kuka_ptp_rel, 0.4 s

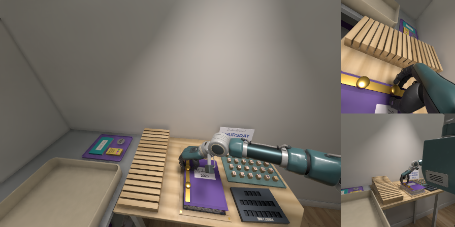R joints 87 57 -103 114 89 -40 -12, 471 -91 74, 0 -1 -100, 41 91 -1, 30, tips 15 24 124, 24 69 126, 6 69 126, -10 40 64, -21 38 57. Torso joints 645. Base. Camera 142 -4 607, 84 0 -55, 0 -100 0

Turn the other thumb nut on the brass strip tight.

PTP_REL {A1 -5.06, A2 -7.42, A3 8.63, A4 -14.19, A5 23.55, A6 -21.18, A7 -48.62}
GRIP(29.8)
SET_ring({ring_x 0.1, ring_y -0.1, ring_z 1.1})
SET_little({little_x -0.4, little_y 0.2, little_z 1.0})
SET_torso({t1 -2.1})
